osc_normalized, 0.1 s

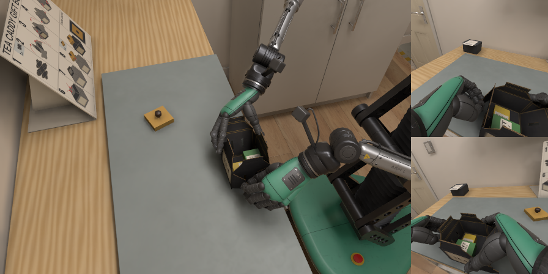R 511 -31 78, 3 71 -71, 100 -2 1, 95, tips 15 -8 124, 22 105 124, 4 99 127, -12 99 123, -28 105 102. L 521 69 62, 39 -51 -77, -79 -61 0, 0, tips 16 -45 120, 21 -60 124, 5 -60 124, -12 -60 121, -27 -61 109. Base. Camera 712 455 742, -14 -62 -77, -97 25 -2

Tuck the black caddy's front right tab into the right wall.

[0.000, 0.000, 0.000, 0.000, 0.000, 0.000, -0.67, 0.000, 0.000, 0.000, 0.000, 0.000, 0.000, 0.000, 0.000, 0.000, 0.000, 0.000, 0.000, 0.000, 0.000, 0.000, -0.001, -0.004, 0.001, 0.000, -0.003, 0.053, 1.00, 0.000, 0.000, 0.000, 0.000, 0.000, 0.000, 0.000, 0.000, 0.000, 0.000, 0.006, 0.000, 0.000, 0.006, 0.000, 0.000, 0.000, 0.000]
